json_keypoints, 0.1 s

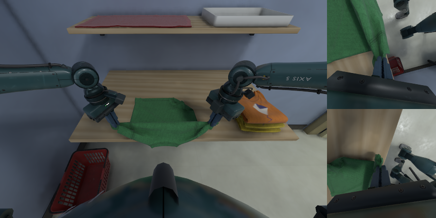R 425 -192 870, -3 14 -99, -88 -48 -4, 4. L 420 188 869, -3 -14 -99, -86 51 -4, 3. Base. Head 0 45. Camera 111 0 1258, 71 0 -71, 0 -100 0
{"right": {"points": [428.3, -208.6, 989.1, 435.1, -186.8, 870.7, 414.3, -198.0, 869.8]}, "left": {"points": [424.5, 205.2, 987.7, 410.5, 193.8, 868.5, 430.3, 182.2, 869.5]}, "base": [0.0, 0.0, 0.000], "head": [0.000, 0.786]}

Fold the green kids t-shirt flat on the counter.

{"right": {"points": [439.2, -208.4, 981.2, 447.2, -187.4, 862.9, 429.7, -197.0, 861.7]}, "left": {"points": [434.8, 204.9, 981.0, 425.2, 192.9, 861.6, 442.3, 182.6, 862.9]}, "base": [0.1, 0.0, 0.000]}
